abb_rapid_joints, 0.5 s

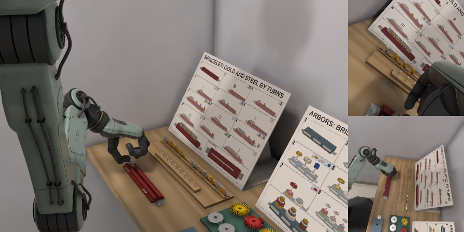R joints -68 3 108 -45 -98 58, 377 346 37, 12 -14 -98, 99 -7 13, 2, tips 22 41 128, 24 72 130, 8 53 85, -14 50 76. Torso joints 650. Camera -12 -724 756, 40 80 -45, 89 -45 -2
MoveAbsJ [-68.3,3.5,107.8,-44.8,-98.5,58.0], vmax, fine, tool0;
g_MoveTo 2.3;
Set_thumb [22.0,41.1,128.1];
Set_index [24.1,71.7,130.5];
Set_middle [8.1,53.2,84.8];
Set_ring [-13.9,49.5,76.2];
Set_torso [650.2];

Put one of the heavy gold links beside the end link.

MoveAbsJ [-54.6,10.8,103.0,-37.9,-94.6,45.7], vmax, fine, tool0;
Set_thumb [22.1,40.6,128.1];
Set_index [24.0,71.7,130.4];
Set_middle [8.1,53.1,89.1];
Set_ring [-13.9,48.1,79.1];
